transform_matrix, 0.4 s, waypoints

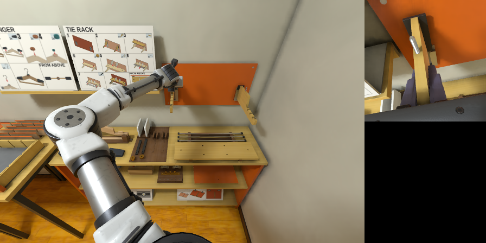R 985 54 390, 81 0 -58, 1 -100 0, 12. Base. Head 0 39. Camera 256 0 731, 78 0 -63, 0 -100 0
matrix: 0.580 0.009 0.815 0.985 0.008 -1.000 0.005 0.054 0.815 0.004 -0.580 0.390; gripper: 0.012
base: 0.000 0.000 0.000
head: 0.000 0.682

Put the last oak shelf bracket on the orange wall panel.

matrix: 0.568 0.003 0.823 0.995 0.000 -1.000 0.004 0.052 0.823 -0.002 -0.568 0.380; gripper: 0.000
head: -0.006 0.682
